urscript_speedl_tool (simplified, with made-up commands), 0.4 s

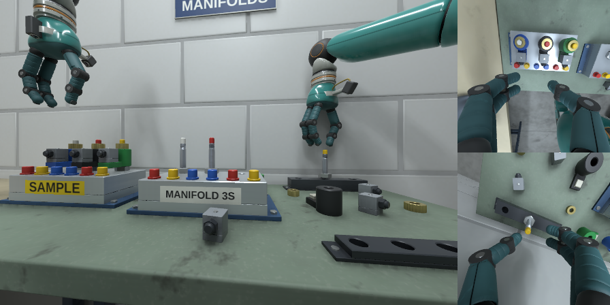R 255 -33 417, -1 100 0, -94 -1 -33, 39, tips 0 -28 145, 12 28 146, -12 28 146. L -357 -115 318, 1 100 1, 99 -1 -10, 44, tips 0 32 146, 12 -30 147, -12 -30 147. Base. Head 6 0. Camera 103, 0 0 100, 100 0 0

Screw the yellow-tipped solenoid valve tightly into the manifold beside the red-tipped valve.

right: speedl(in_tool([0.001, -0.028, 0.135, -0.01, 0.01, -0.15]), a=5)
right: rq_move(176)
right: set_thumb([0.000, 0.000, 0.000])
right: set_index([0.000, 0.000, 0.000])
right: set_middle([0.000, 0.000, 0.000])
left: speedl(in_tool([0.000, 0.000, 0.000, 0.00, 0.00, 0.00]), a=5)
left: rq_move(164)
left: set_thumb([0.000, 0.000, 0.000])
left: set_index([0.000, 0.000, 0.000])
left: set_middle([0.000, 0.000, 0.000])
set_base([0.000, 0.000, 0.000])
set_head([0.00, 0.00])
